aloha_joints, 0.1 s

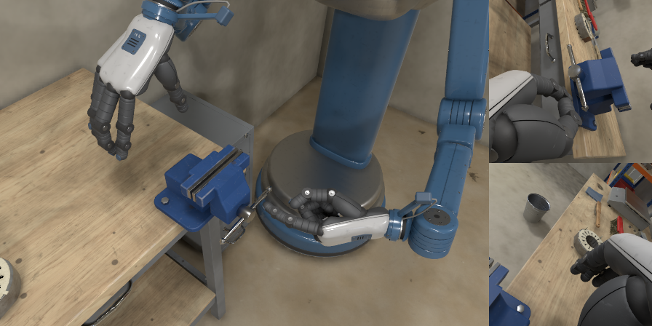R joints 54 11 -38 95 19 -101 39, 832 -39 186, 0 0 -100, 100 0 0, 136, tips 21 -15 175, 30 148 177, 6 149 178, -18 150 173, -40 147 146. L joints 8 19 7 88 99 -78 28, 659 207 36, -24 -96 10, -91 26 33, 0, tips 47 -110 134, 41 -156 172, 8 -57 91, -14 -54 83, -31 -53 77. Torso joints 443. Camera 1165 447 680, -54 -42 -73, -62 78 1
[0.139, 0.329, 0.122, 1.535, 1.724, -1.359, 0.496, 0.00, 0.047, -0.110, 0.134, 0.041, -0.156, 0.172, 0.008, -0.057, 0.091, -0.014, -0.054, 0.083, -0.031, -0.053, 0.077, 0.938, 0.196, -0.664, 1.660, 0.334, -1.765, 0.682, 1.00, 0.021, -0.015, 0.175, 0.030, 0.148, 0.177, 0.006, 0.149, 0.178, -0.018, 0.150, 0.173, -0.040, 0.147, 0.146, 0.443]

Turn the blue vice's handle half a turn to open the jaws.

[0.128, 0.319, 0.110, 1.583, 1.705, -1.334, 0.532, 0.00, 0.047, -0.111, 0.134, 0.041, -0.156, 0.172, 0.007, -0.058, 0.091, -0.014, -0.054, 0.083, -0.031, -0.054, 0.077, 0.938, 0.196, -0.664, 1.661, 0.334, -1.766, 0.683, 1.00, 0.021, -0.015, 0.175, 0.030, 0.148, 0.177, 0.006, 0.149, 0.178, -0.018, 0.150, 0.173, -0.040, 0.147, 0.146, 0.443]
